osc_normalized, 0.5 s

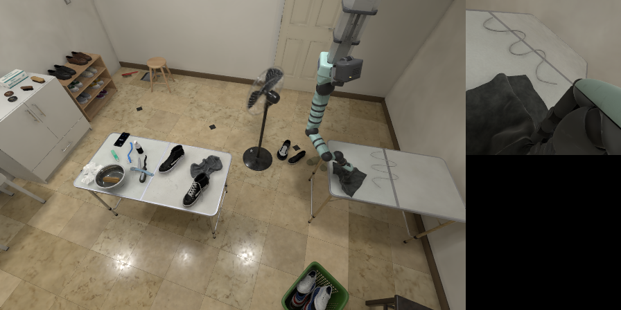R 219 336 117, 0 7 -100, -12 99 7, 0, tips 14 36 125, 21 51 126, 5 51 125, -12 43 55, -28 40 51. Base. Camera 1332 -313 1563, -58 -13 -80, -24 97 1

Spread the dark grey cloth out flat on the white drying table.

[-0.314, -0.085, -0.083, -0.030, -0.001, 0.121, 1.00, 0.000, 0.000, 0.000, 0.000, 0.000, 0.000, 0.000, 0.000, 0.000, 0.000, 0.000, 0.000, 0.000, 0.000, 0.000, 0.000, 0.000, 0.000]
